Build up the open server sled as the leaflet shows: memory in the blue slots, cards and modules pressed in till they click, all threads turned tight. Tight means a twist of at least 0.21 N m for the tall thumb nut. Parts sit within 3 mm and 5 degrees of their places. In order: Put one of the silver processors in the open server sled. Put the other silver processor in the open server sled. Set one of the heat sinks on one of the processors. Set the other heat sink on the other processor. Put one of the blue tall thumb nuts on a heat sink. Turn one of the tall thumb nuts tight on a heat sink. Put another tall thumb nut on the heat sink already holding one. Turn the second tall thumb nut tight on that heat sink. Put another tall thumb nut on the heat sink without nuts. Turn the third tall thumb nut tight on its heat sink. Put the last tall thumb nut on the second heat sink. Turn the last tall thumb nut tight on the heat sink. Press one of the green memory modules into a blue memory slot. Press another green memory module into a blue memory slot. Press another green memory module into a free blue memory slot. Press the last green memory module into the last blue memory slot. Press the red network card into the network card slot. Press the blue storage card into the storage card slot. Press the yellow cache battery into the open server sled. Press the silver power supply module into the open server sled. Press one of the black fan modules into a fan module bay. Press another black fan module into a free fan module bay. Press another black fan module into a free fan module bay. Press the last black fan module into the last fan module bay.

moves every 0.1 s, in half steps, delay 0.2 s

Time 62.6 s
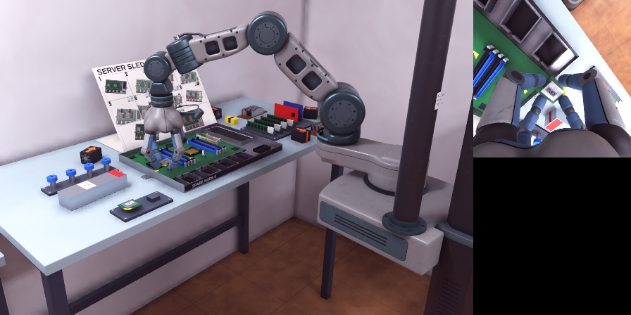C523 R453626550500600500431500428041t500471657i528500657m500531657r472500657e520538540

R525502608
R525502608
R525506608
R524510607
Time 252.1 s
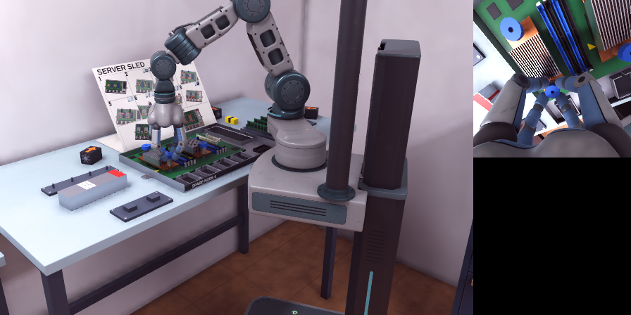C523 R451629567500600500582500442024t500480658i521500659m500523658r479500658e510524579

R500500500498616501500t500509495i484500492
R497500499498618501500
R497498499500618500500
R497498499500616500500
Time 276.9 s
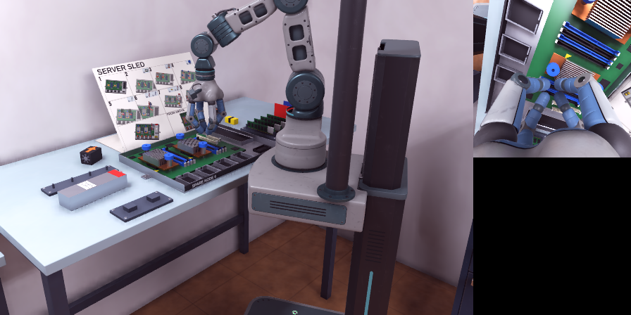C523 R480620600500600499453501588014t500483656i517500656m500516656r482500656e540519586

R568500579502452499500
R570500581502452499500
R570500581502450499500
R570500581500450500500
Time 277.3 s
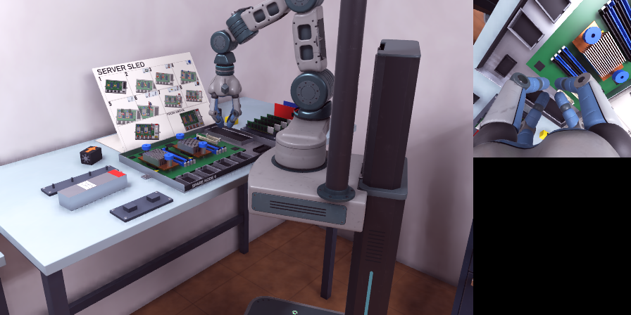C523 R494620616500600500425500567021t500480657i520500657m500520658r480500657e549519587

R570502581500450500500e525508515
R571506580502452499500
R570508578502452499500
R563516575502454499500
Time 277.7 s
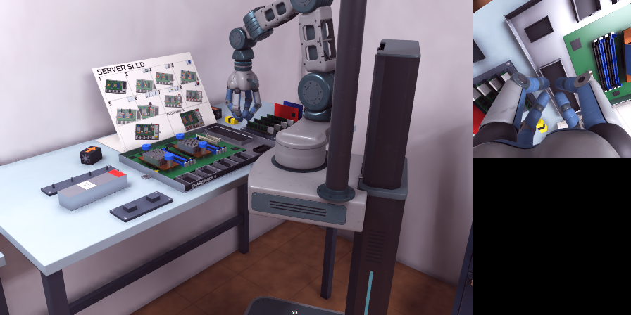C523 R509620633499600499407500536021t500480657i520500658m500520658r480500658e554519589

R560526570502456499500
R545534552502466499500
R525538529503480501500
R508530509
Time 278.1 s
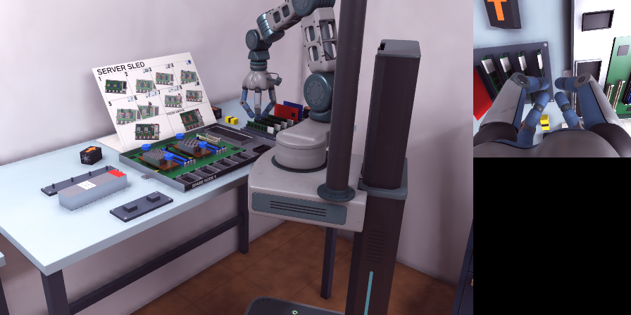C523 R523624648500600499400500505021t500480657i520500658m500520658r480500658e556522596

R503514501502498499500
R500502500
R497498499500500500500
hold
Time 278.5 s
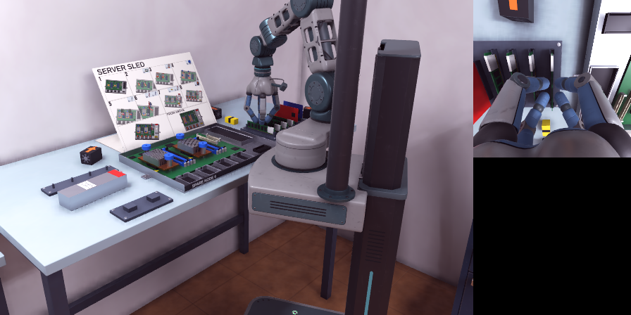C523 R525629650500600500400500499021t500480657i520500658m500520658r480500658e556524599

R500500500
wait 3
R500502500
hold
hold
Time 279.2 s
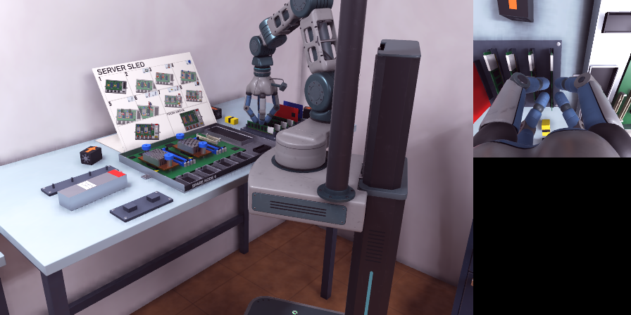C523 R525629650500600500400500499021t500480657i520500658m500520658r480500658e556524599

hold
R500506500
R500512500
R498516501
R498516501
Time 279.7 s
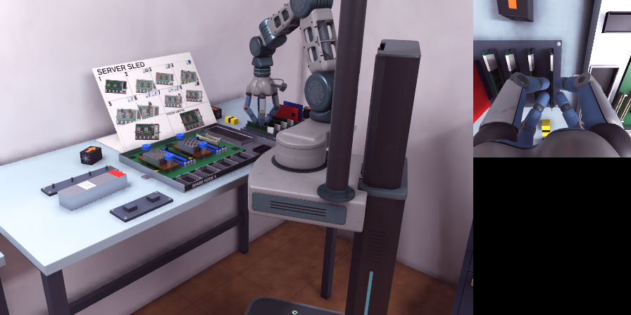C523 R525630651500600500400500499021t500480657i520500658m500520658r480500658e555524600

R498514501
R500508500
hold
hold
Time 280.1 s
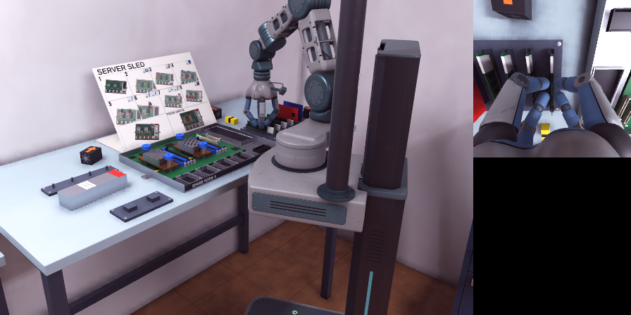C523 R524633651500600500400500499021t500480657i520500658m500520658r480500658e554525602

Rt500505500i495500500m500495500r505500500
hold
Rt500505500i495500500m500494500r505500500
Rt500505500i495500500m500494500r505500500
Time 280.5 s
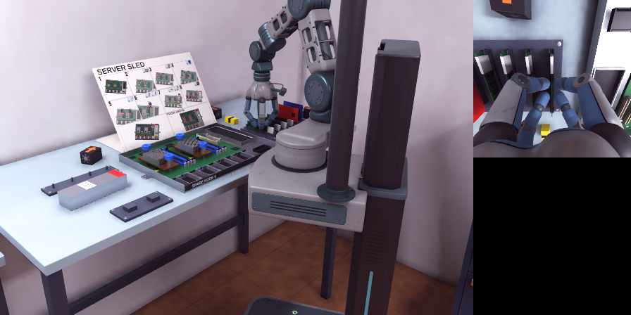C523 R524634651500600500400500499017t500482657i518500658m500518658r482500658e554525602

Rt500501500i495500500m500494500r505500500
Rt500501499i498500499m500498499r502500499
Rt500510495i486500492m500485491r514500492
Rt500519489i473500482m500473481r527500482
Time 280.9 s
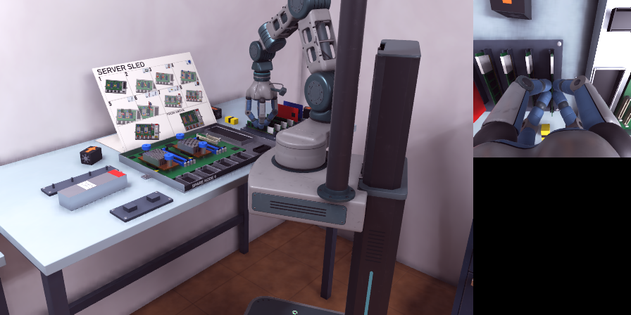C523 R524634651500600500400500499010t500485658i514500658m500514659r486500659e554525602

Rt500524484i466500474m500465473r534500474
Rt500522485i467500475m500466474r533500475
Rt500521486i468500476m500467475r532500476
hold
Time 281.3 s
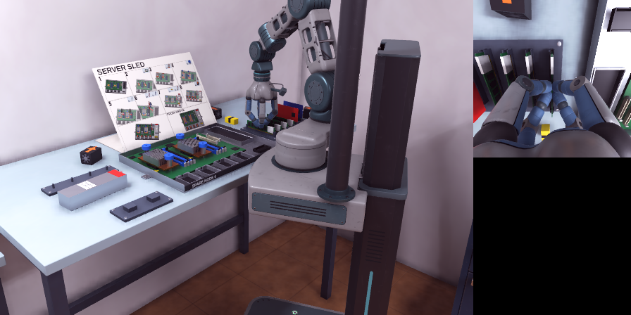C523 R524634651500600500400500499004t500488656i511500656m500511657r488500656e554525602

hold
R499474498
R494446495
R474424476
R451422456
R427438436
